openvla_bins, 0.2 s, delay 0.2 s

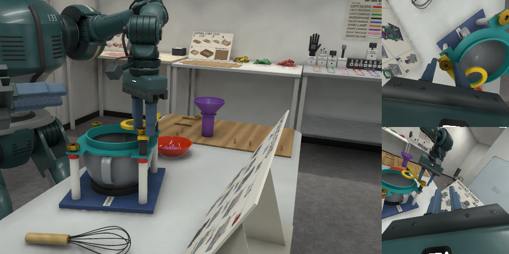R -222 -53 589, 79 -14 60, 47 -49 -73, 20. L -104 1 799, -4 95 30, -63 -26 73, 40. Base. Camera 439, 4 -96 -29

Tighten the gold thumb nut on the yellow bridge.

128 128 128 128 128 128 46 127 128 127 124 212 153 0 128 128 128
